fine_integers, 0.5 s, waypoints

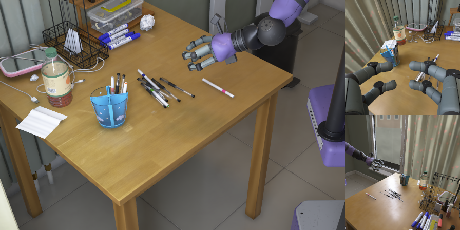R 47 577 220, 19 88 -44, 95 -28 -16, 25, tips 18 -22 131, 18 19 131, -18 19 131, -18 -19 131. Camera -1167 592 1049, 76 2 -65, 1 -100 -2
4690,57667,21982,-18119,-12176,-9718,2479,1842,-2200,13056,1842,1879,13068,-1842,1872,13065,-1842,-1854,13068

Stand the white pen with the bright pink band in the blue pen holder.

12318,57511,14791,-22110,-12697,-8287,2057,1842,-1918,13041,1842,1847,13065,-1842,1844,13061,-1842,-1823,13065
